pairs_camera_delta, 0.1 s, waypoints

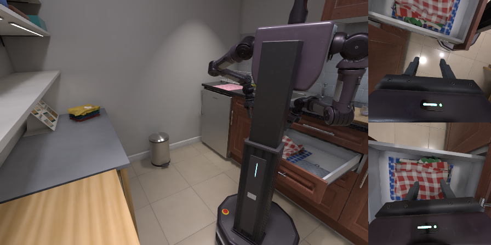R 747 36 1281, -9 79 61, 76 -34 55, 54. L 537 -53 1396, 21 97 15, -76 26 -59, 54. Base. Camera 1356, -2 -92 -39

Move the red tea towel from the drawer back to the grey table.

R: position x=+1 y=-1 z=-1 rotation rx=+0.2 ry=+0.1 rz=+0.1 | L: position x=+0 y=+0 z=-1 rotation rx=-0.1 ry=-0.2 rz=-0.3 | base forward=+16 left=+19 turn_left=-5.6
